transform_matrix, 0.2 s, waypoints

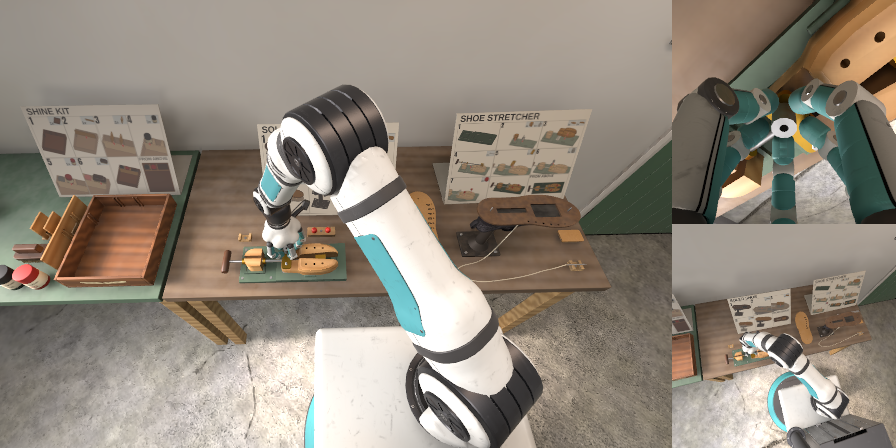R 473 319 65, -1 -1 -100, -100 10 0, 25, tips 0 -20 146, 19 -6 147, 12 16 147, -12 16 146, -19 -6 146. Base. Camera 12 187 917, 54 -2 -84, -3 -100 0
matrix: -0.095 -0.995 -0.005 0.473 -0.995 0.095 -0.005 0.319 0.006 0.005 -1.000 0.065; gripper: 0.025; thumb: 0.000 -0.020 0.146; index: 0.019 -0.006 0.147; middle: 0.012 0.016 0.147; ring: -0.012 0.016 0.146; little: -0.019 -0.006 0.146
base: 0.000 0.000 0.000

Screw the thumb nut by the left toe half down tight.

matrix: 0.288 -0.958 -0.001 0.473 -0.958 -0.288 -0.002 0.319 0.001 0.002 -1.000 0.066; gripper: 0.017; thumb: 0.000 -0.016 0.146; index: 0.015 -0.004 0.146; middle: 0.009 0.012 0.146; ring: -0.009 0.013 0.146; little: -0.015 -0.005 0.146
